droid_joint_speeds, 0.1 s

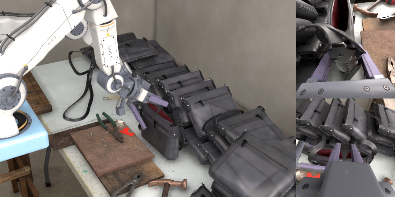R joints -12 48 125 9 -48 -1, 811 -99 209, 82 6 -57, 6 -100 -1, 25. L joints -1 85 62 75 60 38, 814 -32 76, 6 -84 -54, -100 -7 -1, 55. Torso joints 778. Camera 153 -1061 898, 46 73 -50, 85 -52 3

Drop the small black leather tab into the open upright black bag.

[-0.01, 0.19, -0.09, -0.01, 0.01, 0.02, 0.73, 0.00, 0.00, 0.00, 0.00, 0.00, 0.00, 0.82, 0.000]
